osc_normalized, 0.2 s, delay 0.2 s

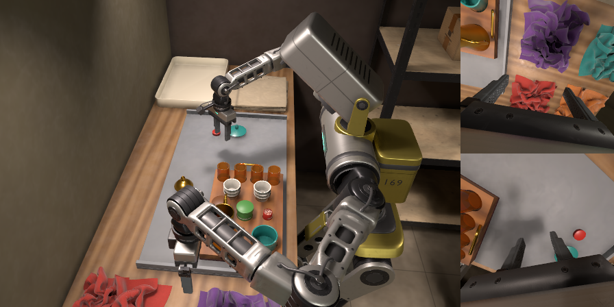R 433 -349 111, 0 0 -100, 71 -71 0, 51. L 420 340 252, 0 0 -100, 0 100 0, 110. Base. Camera 274 881 1063, 8 -76 -65, -99 -10 0

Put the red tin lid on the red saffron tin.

[0.085, -0.258, -0.093, 0.000, 0.000, 0.000, 0.07, 0.000, 0.000, 0.000, 0.000, 0.000, 0.000, -1.00, 0.000, 0.000, 0.000]
